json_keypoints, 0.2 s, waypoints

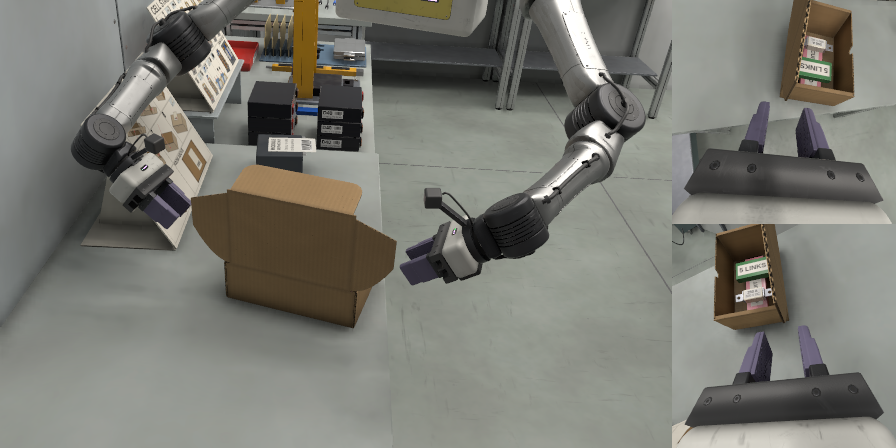R 629 -218 161, -5 79 -61, 100 6 0, 35. L 601 206 163, 6 -79 -61, -100 -8 0, 35. Base. Camera 1438 373 762, -80 -29 -53, -37 93 5
{"right": {"points": [634.2, -313.1, 234.8, 601.1, -220.2, 161.2, 655.9, -216.7, 161.4]}, "left": {"points": [594.0, 300.7, 237.1, 573.4, 204.2, 163.4, 628.6, 208.4, 163.3]}, "base": [0.0, 0.0, 0.000]}

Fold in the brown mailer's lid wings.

{"right": {"points": [633.6, -293.0, 234.8, 600.4, -200.1, 161.2, 655.3, -196.6, 161.4]}, "left": {"points": [595.6, 281.4, 237.0, 575.2, 185.2, 162.9, 630.4, 189.4, 162.9]}, "base": [-0.1, 0.0, 0.000]}
